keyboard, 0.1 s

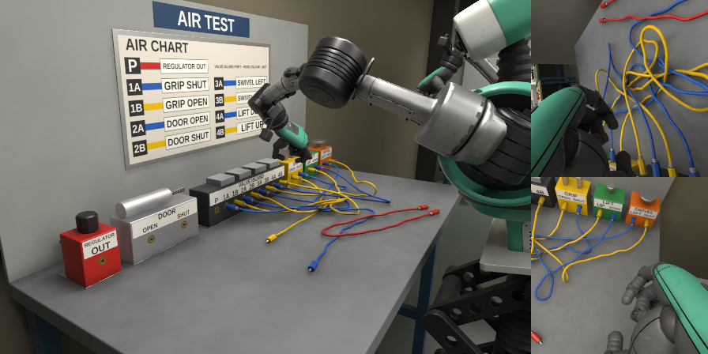R 526 121 1263, -7 90 -44, -65 29 70, 20, tips 16 22 106, 17 72 108, 6 43 74, -10 40 66, -22 40 59. L 68 254 1091, -15 81 56, -99 -17 -2, 16, tips 17 -25 106, 17 -69 108, 6 -43 74, -10 -41 66, -21 -39 60. Base. Camera 404, 0 27 96, 100 0 0

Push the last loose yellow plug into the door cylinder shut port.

L> a2 f11 s14 k4 e2 j1
